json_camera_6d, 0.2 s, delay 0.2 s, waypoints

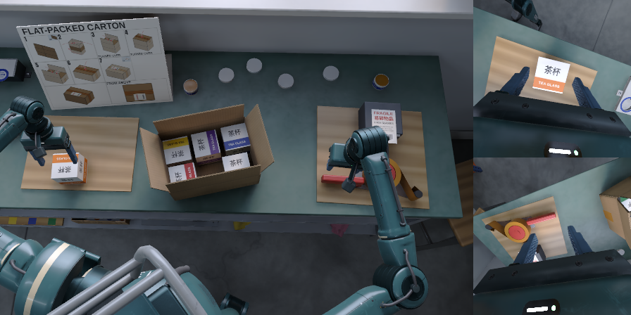R 281 27 1048, -1 29 96, -99 -12 3, 60. L -528 8 1173, 2 62 78, -100 7 -3, 86. Base. Camera 1265, 0 -30 -95
{"right": {"position": [0.281, 0.027, 1.048], "rotation": [-0.119, 0.951, -0.287, -0.993, -0.116, 0.026], "gripper": 0.060}, "left": {"position": [-0.528, 0.008, 1.173], "rotation": [0.071, 0.780, -0.622, -0.997, 0.068, -0.028], "gripper": 0.086}, "base": [0.000, 0.000, 0.000]}

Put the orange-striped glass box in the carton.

{"right": {"position": [0.282, 0.027, 1.048], "rotation": [-0.118, 0.950, -0.290, -0.993, -0.116, 0.025], "gripper": 0.060}, "left": {"position": [-0.529, 0.009, 1.184], "rotation": [0.070, 0.780, -0.622, -0.997, 0.068, -0.028], "gripper": 0.098}, "base": [0.000, 0.000, 0.000]}
